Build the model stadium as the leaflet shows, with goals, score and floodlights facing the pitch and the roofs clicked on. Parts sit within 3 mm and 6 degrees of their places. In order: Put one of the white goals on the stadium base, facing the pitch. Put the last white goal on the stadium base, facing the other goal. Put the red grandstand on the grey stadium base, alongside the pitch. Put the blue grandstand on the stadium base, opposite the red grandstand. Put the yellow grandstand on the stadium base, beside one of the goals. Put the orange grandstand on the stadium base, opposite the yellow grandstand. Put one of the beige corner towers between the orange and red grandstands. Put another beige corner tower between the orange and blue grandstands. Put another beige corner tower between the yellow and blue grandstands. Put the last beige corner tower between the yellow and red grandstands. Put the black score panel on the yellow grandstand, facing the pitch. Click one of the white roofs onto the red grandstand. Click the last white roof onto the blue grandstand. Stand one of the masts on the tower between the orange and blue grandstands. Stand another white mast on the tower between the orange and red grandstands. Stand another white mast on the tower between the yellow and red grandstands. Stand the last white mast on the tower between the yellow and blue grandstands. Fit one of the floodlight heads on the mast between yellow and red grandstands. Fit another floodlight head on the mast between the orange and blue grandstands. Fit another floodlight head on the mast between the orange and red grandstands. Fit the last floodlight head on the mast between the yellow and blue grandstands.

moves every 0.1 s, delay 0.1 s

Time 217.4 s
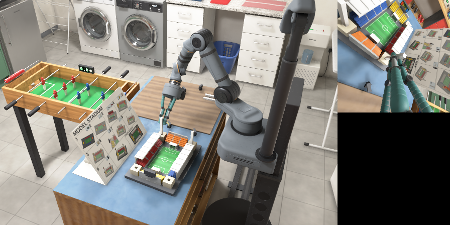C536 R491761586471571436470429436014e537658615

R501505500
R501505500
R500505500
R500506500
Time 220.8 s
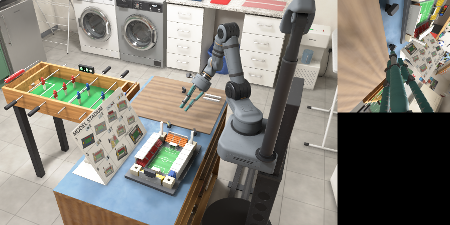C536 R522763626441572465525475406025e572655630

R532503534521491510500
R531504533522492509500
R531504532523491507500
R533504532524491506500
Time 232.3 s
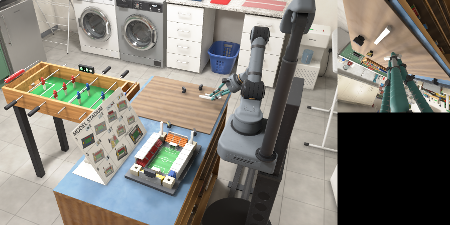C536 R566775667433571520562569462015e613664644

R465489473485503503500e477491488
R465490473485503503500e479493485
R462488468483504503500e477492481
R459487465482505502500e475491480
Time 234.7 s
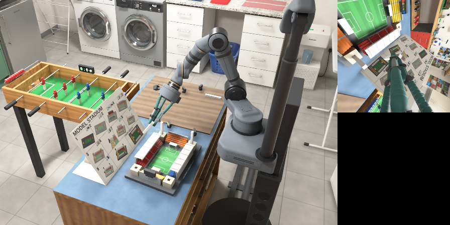C536 R477747566450571451511448415015e553650598

R481492449488507486500
R482492448488506485500
R483493448489506485500
R486498452490507485500
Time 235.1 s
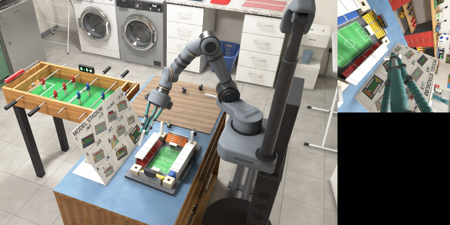C536 R469743544460571442490434426015e542651589

R488505459492506487500
R491514470494504491500
R495522484497502496500
R498523495499501499500
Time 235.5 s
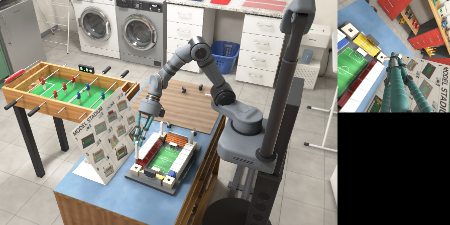C536 R463745526470571436472429435015e530654580

R500517500
R501510501500501500500
hold
R500501501
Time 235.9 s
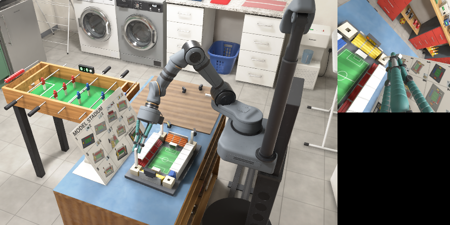C536 R463753525470570436470429436015e525658579

hold
hold
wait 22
R499501500
R498503500
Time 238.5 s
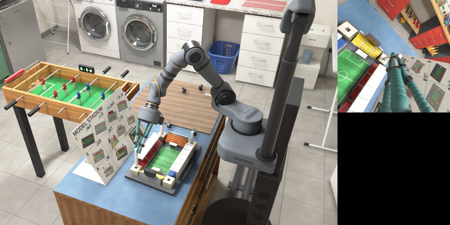C536 R463753525469570436470429436015e525658579

R498504500500500499500
R497505500
R498505500
R499505500
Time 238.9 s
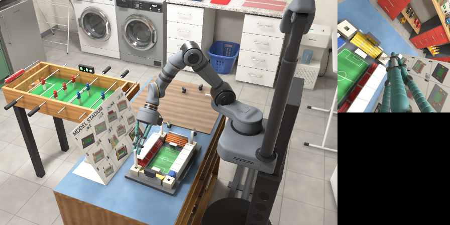C536 R462755525470571436469429436015e523659579

R500505500
R500506500
R500506500
R500506500
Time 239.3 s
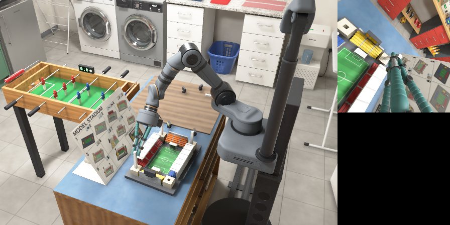C536 R462757525470571436469429436015e522660578

R500506500
R500506500
R500505500
R501505500e500505502
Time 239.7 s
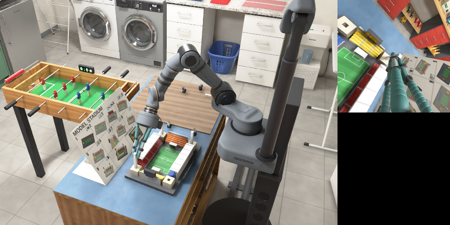C536 R461760525470571436469429436015e520662578

R501506500
R500505500
R500505500
R500504500
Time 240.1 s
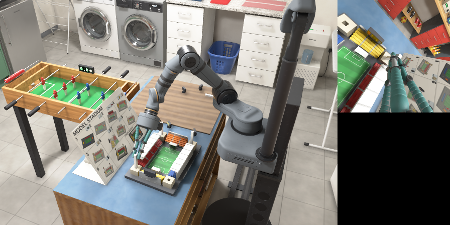C536 R462762525470571436469429436015e520663579

R500502500
hold
R500501500
hold
R500501500500500500515
R500501500500500500510
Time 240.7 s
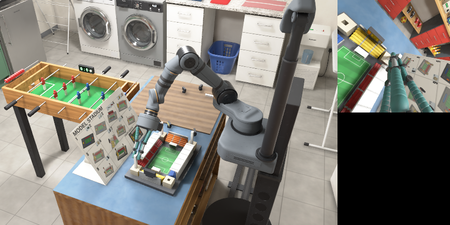C536 R462763525470571436469429436015e519664579

hold
hold
hold
hold
R502495504
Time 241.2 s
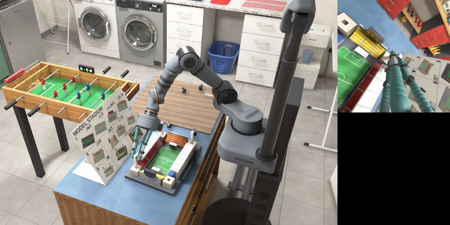C536 R462763525470571436469429436025e519664579

R504490510
R509483519501499501500
R514480527502498504500
R520480535505497508500
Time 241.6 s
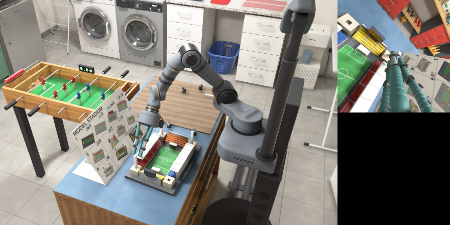C536 R464759529470571436470429436025e523661581

R526483540507496512500
R529487543509494514500
R530491545510493515500
R530495547512493515500
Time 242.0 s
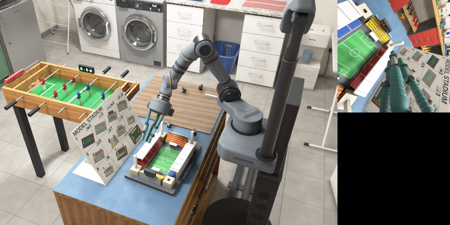C536 R474752546461571441485432428025e540653590

R532497547513494515500
R532498546513494514500e547497518
R532500547513493513500e546501518
R532501547514492512500e545500514
